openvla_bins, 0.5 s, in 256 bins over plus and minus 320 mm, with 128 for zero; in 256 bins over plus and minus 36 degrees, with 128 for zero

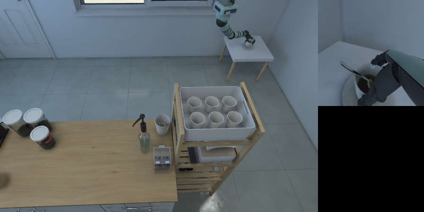R 1272 -907 2781, 9 24 97, 99 4 -10, 81, tips 15 -2 125, 25 94 126, 5 94 126, -15 90 122, -37 88 109. Base. Camera 2142, 1 -62 -78

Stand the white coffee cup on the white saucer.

128 131 131 128 128 128 176 128 128 128 128 128 128 128 128 128 128 128 128 128 128 128 128 128 128
